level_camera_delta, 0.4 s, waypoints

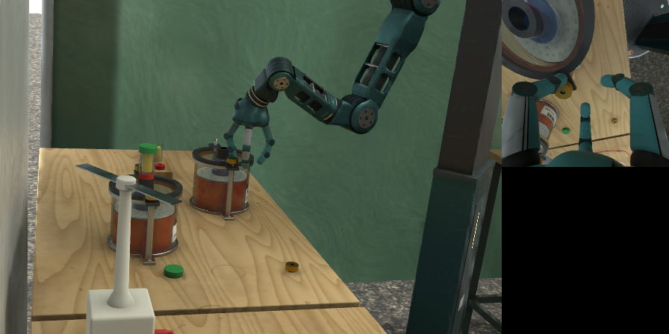R 37 494 1748, 0 100 0, 82 0 -57, 59, tips 0 -41 153, 32 18 152, -31 18 152. Base. Camera 660, 3 28 96, 100 -9 0

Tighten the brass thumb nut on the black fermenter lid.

R498500466500500500495t500508499i500500500m500500500 B500500500
